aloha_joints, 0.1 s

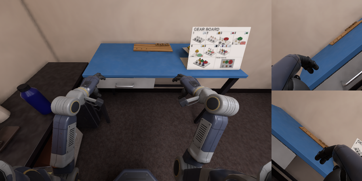R joints 2 21 15 125 22 -83 -19, 510 -225 928, 50 8 -86, 85 15 50, 83, tips 15 -2 125, 24 96 125, 6 96 126, -10 40 66, -21 39 60. L joints 43 19 -39 121 20 -63 -2, 538 198 915, 57 -10 -82, -81 13 -58, 83, tips 15 2 125, 24 -96 125, 6 -96 126, -10 -40 66, -22 -39 60. Torso joints 460. Base. Head 0 46. Camera 113 0 1323, 70 0 -72, 0 -100 0
[0.754, 0.340, -0.687, 2.116, 0.350, -1.096, -0.033, 0.87, 0.015, 0.002, 0.125, 0.024, -0.096, 0.125, 0.006, -0.096, 0.126, -0.010, -0.040, 0.066, -0.022, -0.039, 0.060, 0.039, 0.365, 0.256, 2.180, 0.376, -1.441, -0.325, 0.87, 0.015, -0.002, 0.125, 0.024, 0.096, 0.125, 0.006, 0.096, 0.126, -0.010, 0.040, 0.066, -0.021, 0.039, 0.060, 0.460, 0.000, 0.000, 0.000, 0.002, 0.799]

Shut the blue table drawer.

[0.810, 0.394, -0.646, 2.137, 0.467, -1.206, -0.071, 0.86, 0.015, 0.002, 0.125, 0.024, -0.095, 0.126, 0.006, -0.096, 0.125, -0.010, -0.040, 0.066, -0.021, -0.039, 0.059, 0.039, 0.365, 0.256, 2.180, 0.375, -1.441, -0.325, 0.87, 0.015, -0.002, 0.125, 0.023, 0.096, 0.125, 0.006, 0.095, 0.125, -0.010, 0.040, 0.066, -0.021, 0.039, 0.059, 0.460, 0.000, 0.000, 0.000, 0.003, 0.799]
